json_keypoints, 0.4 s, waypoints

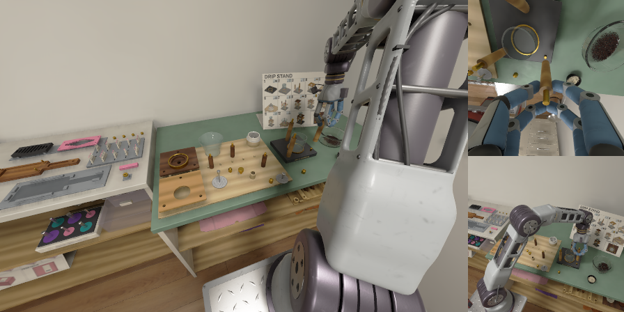R 727 -369 981, -26 -4 -97, 17 -99 0, 13, tips 18 -14 146, 18 15 146, -18 5 142, -18 -5 142. Head -18 43. Camera 315 164 1313, 70 -23 -68, -31 -95 0
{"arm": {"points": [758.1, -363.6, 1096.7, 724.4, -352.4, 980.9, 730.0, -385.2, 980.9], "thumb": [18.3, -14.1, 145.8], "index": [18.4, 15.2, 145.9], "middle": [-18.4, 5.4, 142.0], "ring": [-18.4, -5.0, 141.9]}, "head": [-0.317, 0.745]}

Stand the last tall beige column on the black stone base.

{"arm": {"points": [757.8, -363.2, 1085.7, 725.4, -358.9, 969.8, 728.8, -378.6, 969.8], "thumb": [18.3, 7.3, 135.6], "index": [18.4, -15.1, 129.9], "middle": [-18.4, -13.3, 131.7], "ring": [-18.4, 13.6, 131.5]}, "head": [-0.319, 0.744]}
